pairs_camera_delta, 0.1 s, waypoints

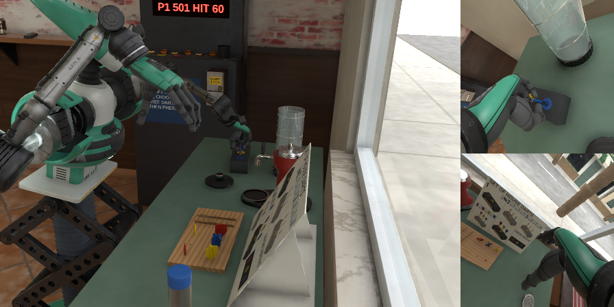R -131 -67 893, -2 93 36, 99 8 -14, 96, tips 15 -12 123, 21 106 124, 4 106 125, -13 107 122, -28 104 102. L 36 -12 1669, -9 90 42, -75 21 -62, 5, tips 18 -32 106, 18 -62 108, 7 -43 74, -10 -40 66, -21 -39 60. Base. Camera 669, 2 -93 -36

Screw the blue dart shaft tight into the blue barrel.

R: position x=+0 y=+0 z=+0 rotation rx=-0.2 ry=-0.1 rz=+0.2 thumb thumb_x=+0 thumb_y=+0 thumb_z=+0 | L: position x=-3 y=+1 z=-3 rotation rx=+2.0 ry=-37.4 rz=-13.7 grip=+1 thumb thumb_x=+0 thumb_y=+1 thumb_z=-1 index index_x=+0 index_y=+0 index_z=+0 middle middle_x=+0 middle_y=-1 middle_z=+0 ring ring_x=+0 ring_y=+0 ring_z=-1 little little_x=+0 little_y=+0 little_z=+0 | base forward=-1 left=+0 turn_left=+0.0
